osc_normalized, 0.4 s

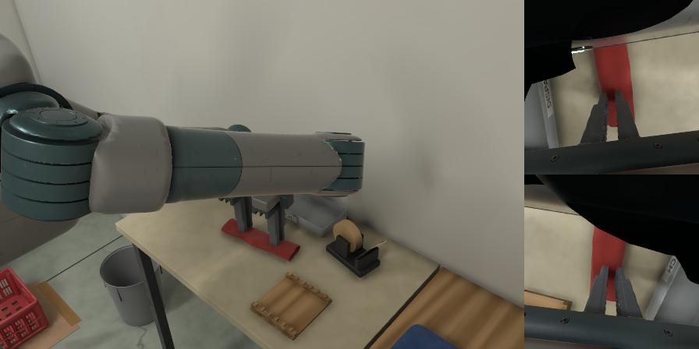R 585 -51 30, -1 0 -100, 98 20 -1, 13. L 564 49 30, 0 0 -100, -98 -19 0, 13. Base. Camera -64 -754 916, 54 61 -58, 72 -69 -6

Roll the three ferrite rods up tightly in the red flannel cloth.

[0.153, 0.032, 0.020, 0.000, 0.000, 0.000, 0.80, 0.146, 0.025, 0.036, 0.000, 0.005, -0.001, 0.70, 0.000, 0.000, 0.000]
